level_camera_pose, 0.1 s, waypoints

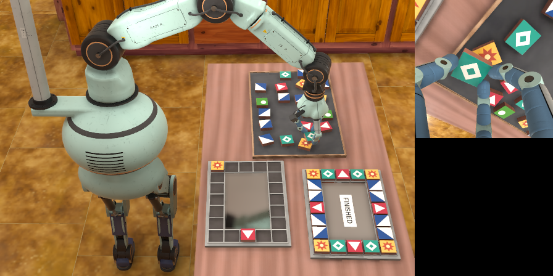R 276 1266 1348, 0 100 2, -20 -2 98, 33, tips 0 -44 147, 12 8 147, -14 7 147. Base. Camera 2104, -3 69 72, 100 4 0
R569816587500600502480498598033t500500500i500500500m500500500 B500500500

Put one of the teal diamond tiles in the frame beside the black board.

R562816584500600502478498598019t500509499i497495498m503495498
